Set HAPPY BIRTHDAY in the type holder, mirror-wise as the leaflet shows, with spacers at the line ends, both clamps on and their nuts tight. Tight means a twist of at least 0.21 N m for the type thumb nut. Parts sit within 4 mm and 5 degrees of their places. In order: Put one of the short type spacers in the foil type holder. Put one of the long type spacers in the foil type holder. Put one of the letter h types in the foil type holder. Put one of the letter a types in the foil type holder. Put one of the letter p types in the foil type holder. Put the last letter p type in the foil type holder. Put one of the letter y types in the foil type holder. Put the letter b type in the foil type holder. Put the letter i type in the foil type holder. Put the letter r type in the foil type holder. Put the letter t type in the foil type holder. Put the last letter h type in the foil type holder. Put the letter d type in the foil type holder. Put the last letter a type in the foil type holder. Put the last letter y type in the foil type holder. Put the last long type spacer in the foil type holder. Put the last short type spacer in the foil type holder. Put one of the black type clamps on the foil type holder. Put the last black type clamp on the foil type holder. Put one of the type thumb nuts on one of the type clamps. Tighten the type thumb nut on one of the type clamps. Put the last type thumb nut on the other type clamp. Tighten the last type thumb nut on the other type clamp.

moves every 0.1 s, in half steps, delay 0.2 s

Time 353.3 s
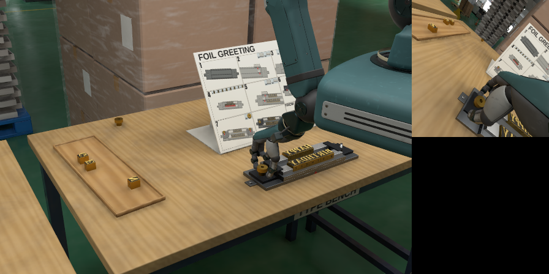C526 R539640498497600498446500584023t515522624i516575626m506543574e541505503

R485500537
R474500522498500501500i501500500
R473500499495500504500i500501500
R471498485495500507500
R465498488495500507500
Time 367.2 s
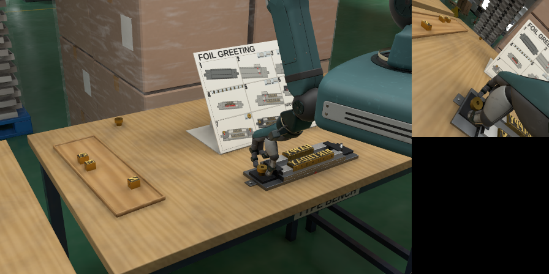C526 R537640500498600499444500583023t516520624i515573626m506544574e540505502

R496500495517460480500
R497500497512472487500t500504500i500495500
R499500498506486492500
Rt500504500i500494500
R500500500500500500500t500504500i500494500
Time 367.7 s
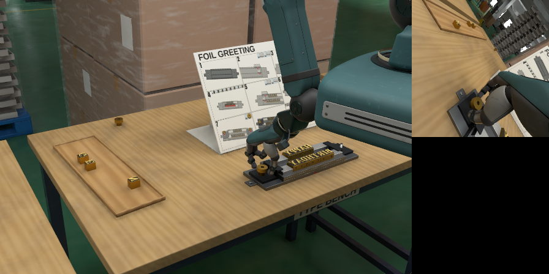C526 R537640500511599513423500564019t516523624i516570626m506544574e538504500

Ri500494500
Rt499503500i499499499
Rt500504499i501493498
Rt501515496i502483495m500500497
Rt502524492i504474490
Rt502526491i505472489m500500497
Rt502527491i505472489m500500497
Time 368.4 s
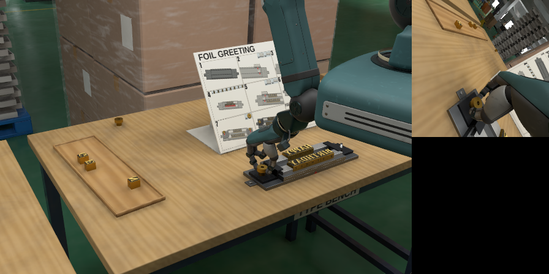C526 R537641500511599513423500564011t516528624i515564625m506544572e538504500

Rm500500497
Rm500500497
R499500498498502501500t501526490i504472488m500500497
R499500498495508504500
R500500500492514507500m500500497
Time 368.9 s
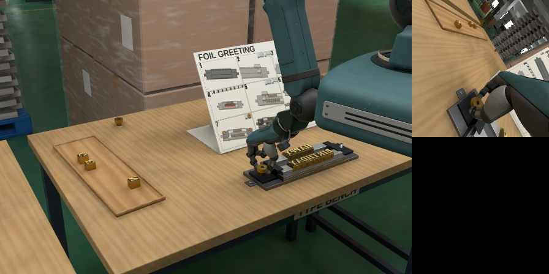C526 R537640500511599513424500565011t516528624i517564626m506544567e538504501

R500500500489520509500
R501500502488526513500m500500497
R501500502488528513500
R501500502489528515500t506525491m500501498
R501500502491524513500t507522492i501475490
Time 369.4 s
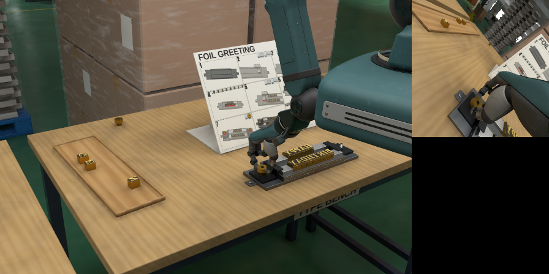C526 R537641500503600502437500578010t512529624i519564626m506544563e540504502

R503500500492518509500t508515496i499483494
R502500499495512507500t508516495i496482493
R499498498t510519494i495479492
Rt508516496i501483494
Rt502506499i503493498
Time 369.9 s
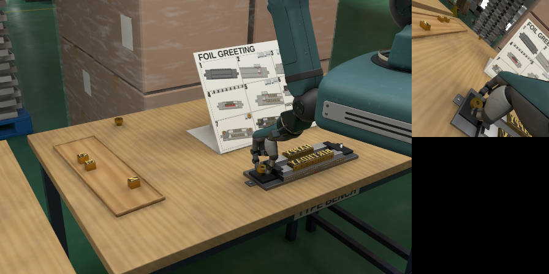C526 R537641500495600497449500586011t513528624i515563625m506545562e541505503

Rt498500500i504501500
Rt498498500i502503500
Rt499496499i501504500
Rt501493500i499508500m500499505
Rt503494500i498506500m500498507
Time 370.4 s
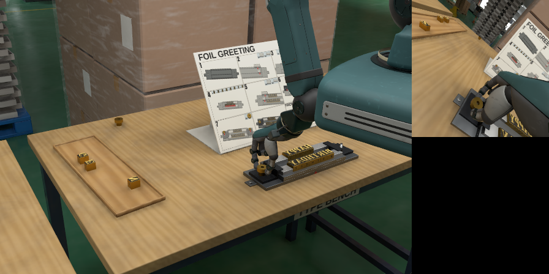C526 R537640500495600497449500586015t512526624i519567626m506545562e541505503

Ri497504500m500499508
Rt502499501m500500506
Ri498500500m500500505
hold
hold
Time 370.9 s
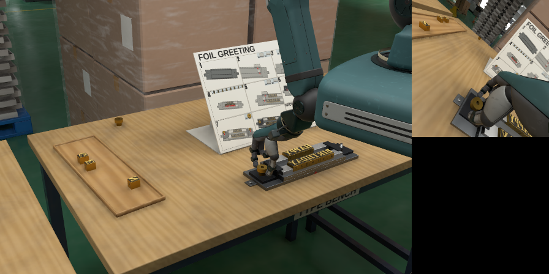C526 R537640500495600497449500586023t515520625i516573626m506543572e541505503

hold
R500500500503492495500
R499500498508482491500
R497500497514466483500
R496500495520456477500
R496500495517460480500
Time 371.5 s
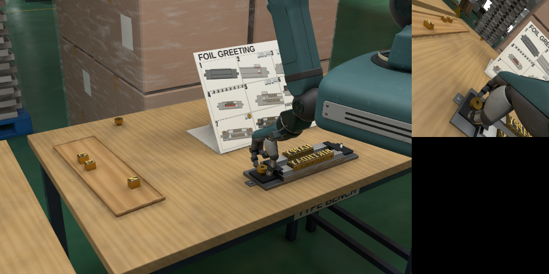C526 R537640500499600501442499581023t515520625i515573626m506543574e540504502

R497500497512472487500t500506500i500494500
R499500498505486493500
Rt500506500i500494500
R500500500500500500500t500506500i500494500
Rt500506500i500494500
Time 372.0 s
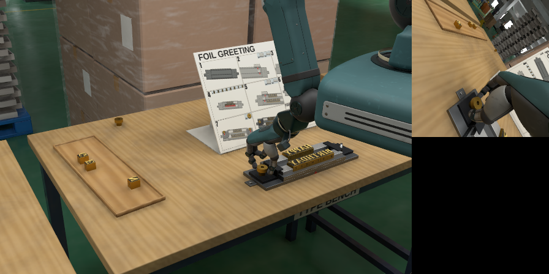C526 R537640500511599513423500564015t515525625i515568626m506543574e538504500

Rt501506498i501493498
Rt502517494i503483494m500500498
Rt502527490i504474489m500500497
R499500498t502528489i504473488m500500497
Rt502529489i505473489m500500497
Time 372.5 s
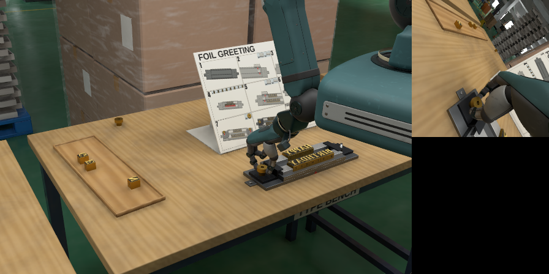C526 R537640500511599513423500564010t516528624i515564625m506543572e538504501

Rm500500497
R499498498498502501500t509528490m500500497
R501498502495508504500m500500497
R503498503492516507500t512529489m500500497
R503498503489522509500
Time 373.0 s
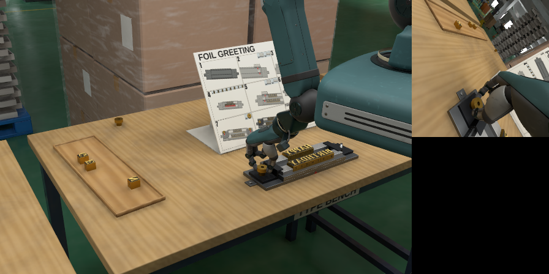C526 R537641500510599512425500566009t510529624i519562625m506543567e538505501

R503498503486526512500m500500497
R503498503488528513500
R504498502489528515500
R504498502491526513500t512529489m500501499
R504500502492520509500
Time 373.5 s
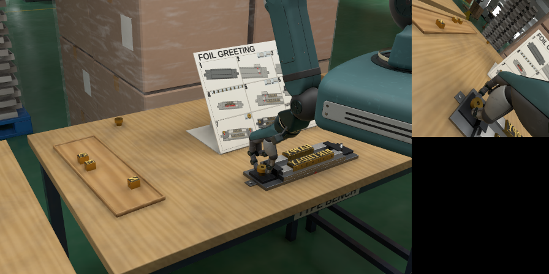C526 R537640500500600500441500581009t511529624i519563625m506543564e540504502

R504500502495512507500
R501498502
Rt509522493i500478492
Rt503508498i499493498
Rt499499500i501501500
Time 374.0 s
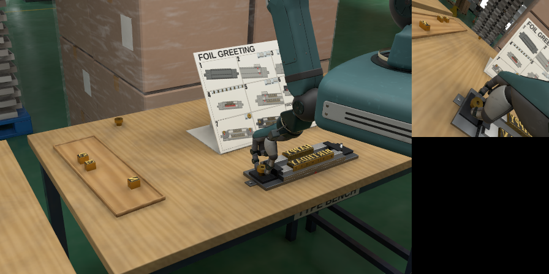C526 R537640500495600497449500586010t513529624i518563625m506544563e541505503

Rt500497500i503503500
Rt500496500i502504500
Rt502492500i499509500m500499505
Rt502494500i497506500m500500506
Rt502497500m500500506
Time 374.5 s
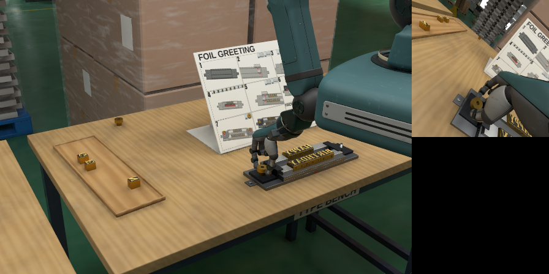C526 R537640500495600497449500586018t512524624i519569626m506544564e541504503

Ri498500500m500500506
Rt501500500m500500505
hold
Rm500500502
hold
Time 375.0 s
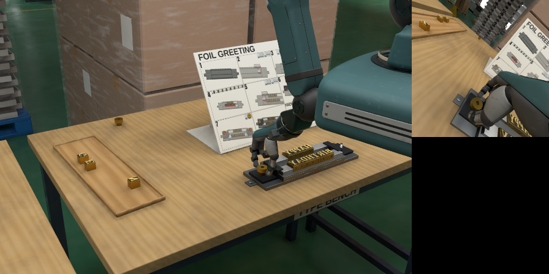C526 R537640500495600497449500586023t515520624i516573626m506544574e541504503

hold
R500488500i499501500
R496472501
R479452510506488498500i500501500
R459440520512474492500
R425448536522454486500
R396464548534436481500
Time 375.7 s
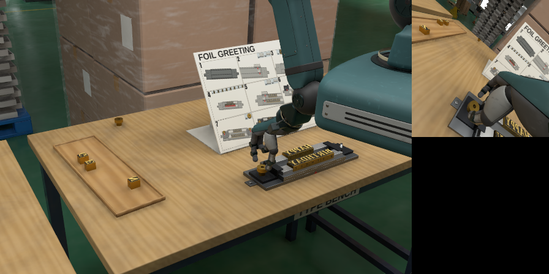C526 R534633501496600499445498583023t515520624i515574626m506544574e541494498

R380480554546426476500
R377488553550424475500
R379492552552428474500
R382492550551436477500
R396494545542450482500
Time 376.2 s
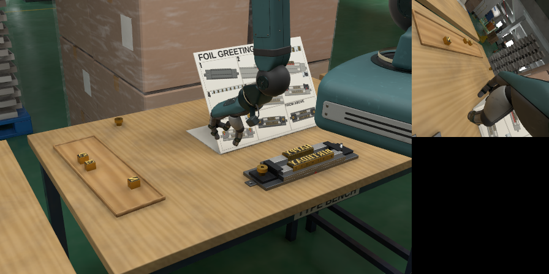C526 R507626516506593536407492536023t515520624i515574626m506544574e532490488

R412496539531464487500
R438498527518480493500
R461498516509490498500
R481498506
hold
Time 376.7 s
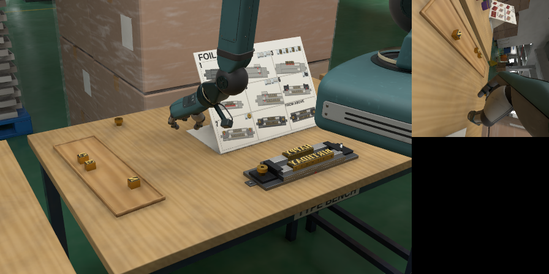C526 R485624527501578562400500501023t515520624i515574626m506544574e527494486

hold
R500500500
B501500500
B508500500
B522500500
B538500500
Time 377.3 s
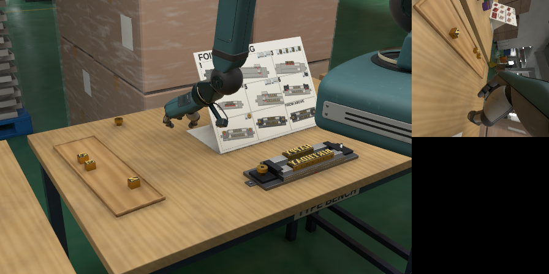C526 R484624528500578563400500500023t515520624i515574626m506544574e526494486

B551500500
B558500500
B560500500
B555500499
B546500499
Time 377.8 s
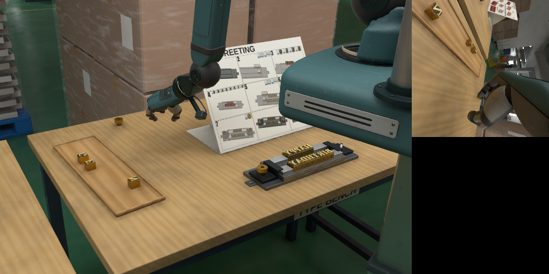C526 R466624543500578563400500500023t515520624i515574626m506544574e508494503

B532500500
B516500500
hold
hold
hold
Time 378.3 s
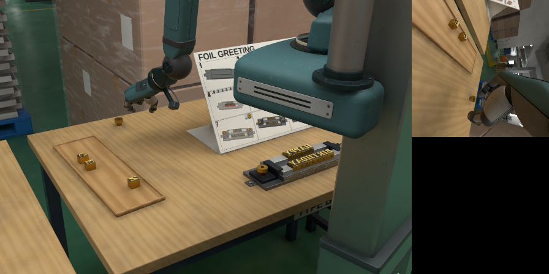C526 R453624555500578562400500500023t515520624i515574626m506544574e497494513

hold
hold
hold
R495500507
R483502517
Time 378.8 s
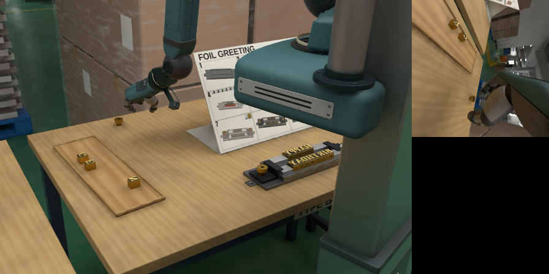C526 R454624555500578563400500500023t515520624i515574626m506544574e497494513

R469506532
R457508545500502500500
R441510564
R429514577500502500500
R423522579500502500500
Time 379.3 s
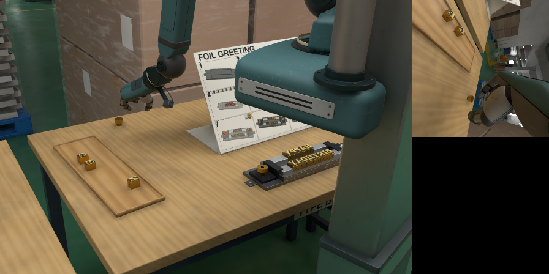C526 R447625562501578563400500501023t515520624i515574626m506544574e497499515

R427530574
R445542556
R465550536501500502500
R482544516
R493532504
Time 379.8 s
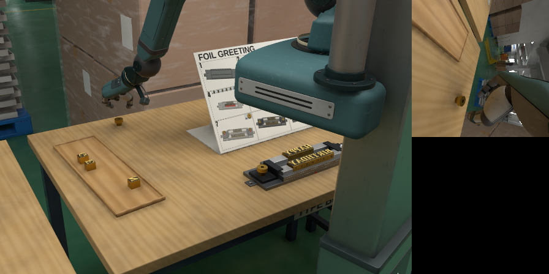C526 R430634580502578562400501503023t515520624i515574626m506544574e494518518

R499516498
hold
hold
hold
hold
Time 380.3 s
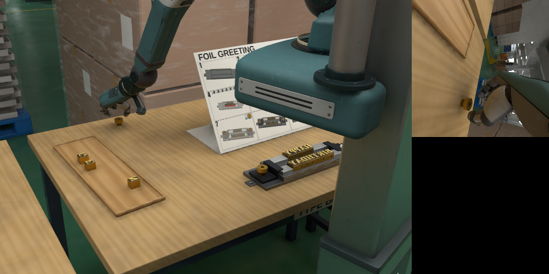C526 R429639582502578563400500503023t515520624i515574626m506544574e494523518

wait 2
R502504506500502500500
R505508509
R504514507
R503518503
R500522500
R500520500t501505500i500494500
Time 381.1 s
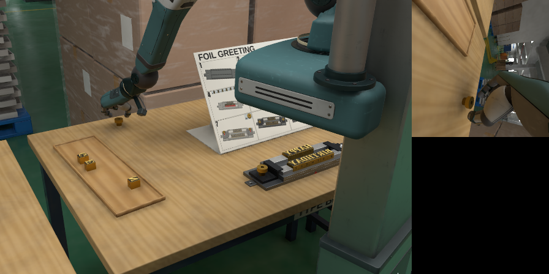C526 R430641583502578563400500503023t515520624i515574626m506544574e495526519

R500512500
R500504500t500505500i499494500
Rt500504500i500494500
Rt500503500i500494500
Rt500501500i500498499
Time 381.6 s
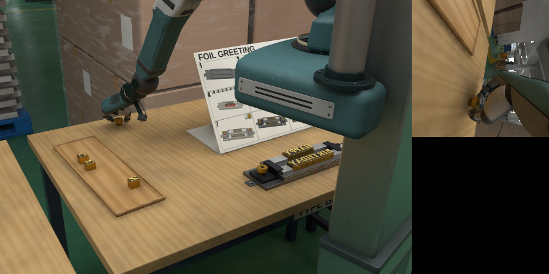C526 R430645583502578563400500503015t515526624i515568626m506544574e495529519

Rt500503499i501495498m500500499
Rt500507498i501491497m500500497
Rt500508498
Rt501508498m500500497
Ri501493499m500500497
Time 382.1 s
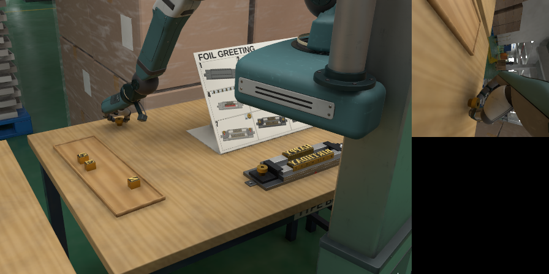C526 R430645583502578563400500503013t515526624i515565625m507544572e495529519

Rm500500497
Rt500507499m500500497
hold
R500498500i501492498m500500497
R500496500
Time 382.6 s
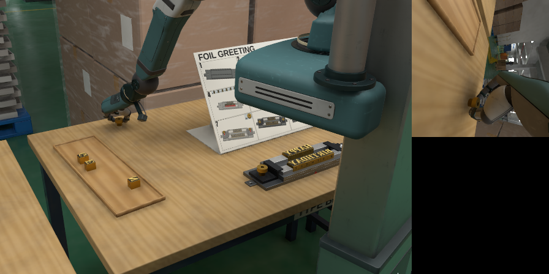C526 R430645583502578563400500503012t516527624i515565626m507544568e495529519

R500488500m500500497
R500478500
R500460497m500501498
R503442492
R516428476
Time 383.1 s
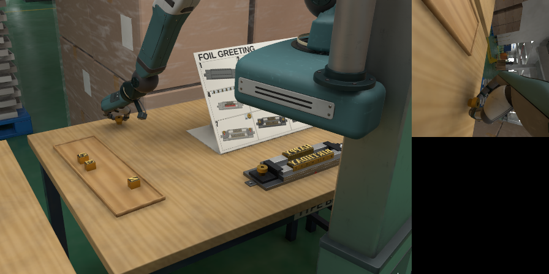C526 R430642583502578563400500503013t516527624i515565626m507544564e494524519

R526428459499498498500
R531444450
R532464451500498500500
R525482462500498500500
R516492476
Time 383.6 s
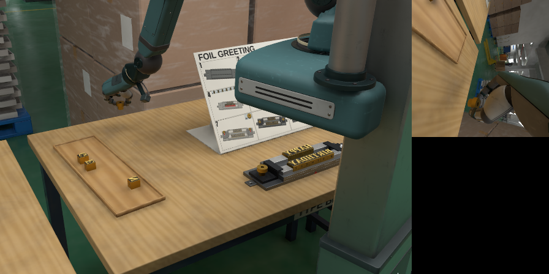C526 R434626574501578563400500502013t516527624i515565626m507545563e495504515

hold
R503500497
hold
hold
B496500500
B484500500
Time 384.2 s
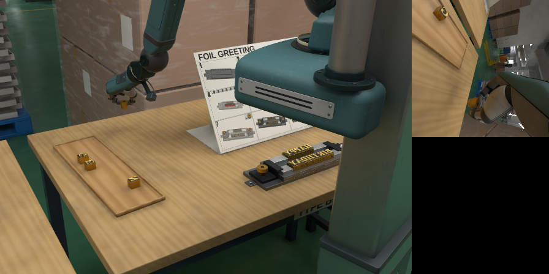C526 R437624570500578563400500501013t516527624i515565626m507545563e496501515

B468500500
B454500500
B448500500
B448500499
B457500499
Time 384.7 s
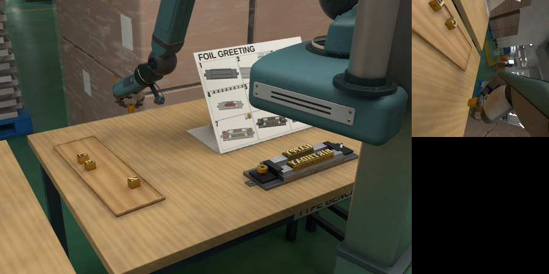C526 R448624560500578563400500501013t516527624i515565626m507545563e508501503

B470500500
hold
hold
hold
hold
